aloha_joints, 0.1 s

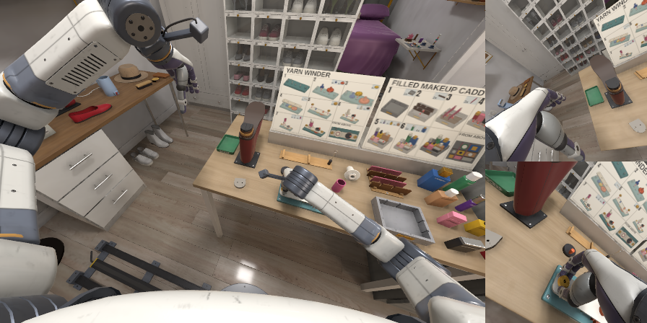R joints 30 32 -50 119 11 -96 66, 496 -138 51, 0 1 -100, 97 -23 0, 16, tips 14 31 124, 24 61 125, 6 62 125, -10 43 56, -22 42 51. L joints 96 45 -65 106 70 -97 54, 565 191 385, 0 0 -100, -100 0 0, 96, tips 15 12 123, 21 -106 124, 4 -106 125, -13 -107 122, -28 -104 102. Torso joints 681. Base. Camera 128 6 611, 67 5 -74, 7 -100 0
[1.669, 0.792, -1.138, 1.847, 1.215, -1.692, 0.951, 1.00, 0.015, 0.012, 0.123, 0.021, -0.106, 0.124, 0.004, -0.106, 0.125, -0.013, -0.107, 0.122, -0.028, -0.104, 0.102, 0.531, 0.560, -0.875, 2.079, 0.191, -1.676, 1.158, 0.17, 0.014, 0.031, 0.124, 0.024, 0.061, 0.125, 0.006, 0.062, 0.125, -0.010, 0.043, 0.056, -0.022, 0.042, 0.051, 0.681, 0.000, 0.000, 0.000]

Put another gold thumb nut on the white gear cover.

[1.669, 0.791, -1.138, 1.848, 1.215, -1.693, 0.952, 1.00, 0.015, 0.012, 0.123, 0.021, -0.106, 0.124, 0.004, -0.106, 0.125, -0.013, -0.107, 0.122, -0.028, -0.104, 0.102, 0.528, 0.482, -0.876, 2.044, 0.094, -1.817, 1.280, 0.02, 0.015, 0.036, 0.123, 0.024, 0.059, 0.124, 0.006, 0.058, 0.124, -0.010, 0.043, 0.056, -0.021, 0.042, 0.051, 0.681, 0.000, 0.000, 0.000]
